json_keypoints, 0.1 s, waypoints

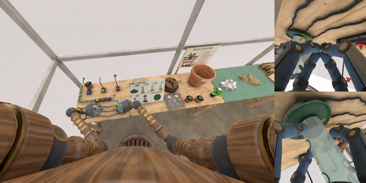R 497 201 80, 23 64 -73, 25 69 68, 154, tips 0 -50 180, 37 4 184, 0 124 172, -34 5 183. L 451 410 104, 41 -56 -72, 3 79 -61, 6, tips 0 13 178, 12 0 178, 0 -13 178, -12 0 178. Base. Camera 99 4 1062, 52 2 -85, 3 -100 0
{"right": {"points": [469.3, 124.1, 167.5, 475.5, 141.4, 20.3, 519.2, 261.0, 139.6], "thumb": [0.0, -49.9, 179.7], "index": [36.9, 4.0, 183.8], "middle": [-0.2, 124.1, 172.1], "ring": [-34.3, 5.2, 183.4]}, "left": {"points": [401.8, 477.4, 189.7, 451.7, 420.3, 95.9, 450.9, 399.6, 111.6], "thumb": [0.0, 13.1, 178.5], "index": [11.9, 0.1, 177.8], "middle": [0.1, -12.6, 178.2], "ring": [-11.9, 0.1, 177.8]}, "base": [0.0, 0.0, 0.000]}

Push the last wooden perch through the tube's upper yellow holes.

{"right": {"points": [469.6, 124.7, 156.1, 476.7, 144.6, 13.6, 517.3, 255.9, 120.4], "thumb": [0.0, -49.8, 178.5], "index": [22.4, -0.6, 179.2], "middle": [-0.1, 109.3, 179.8], "ring": [-20.2, -0.1, 178.7]}, "left": {"points": [404.2, 475.5, 190.9, 452.6, 417.3, 97.3, 452.1, 401.2, 109.1], "thumb": [0.0, 10.1, 177.5], "index": [8.9, 0.1, 176.8], "middle": [0.1, -9.6, 177.2], "ring": [-8.9, 0.1, 176.8]}, "base": [-0.3, 0.3, 0.001]}
